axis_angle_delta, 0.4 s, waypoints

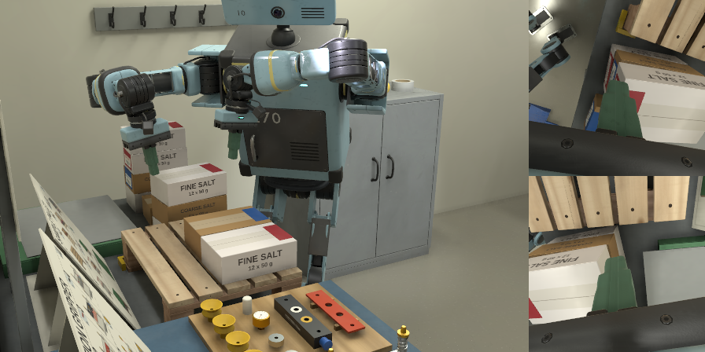R 504 -238 1000, -9 11 -99, 74 -66 -14, 0. L 323 -87 1001, 11 -9 -99, 74 -66 14, 0. Base. Camera 1809 421 1453, -91 -26 -31, -27 96 -1

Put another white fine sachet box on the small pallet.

right position: 0.1 0.1 0.0; rotation: 0.29 -0.29 -0.91 0.7
left position: 0.1 0.1 0.0; rotation: -0.44 0.35 -0.83 0.3; gripper: 0.0
base: -4.4 -4.2 0.2
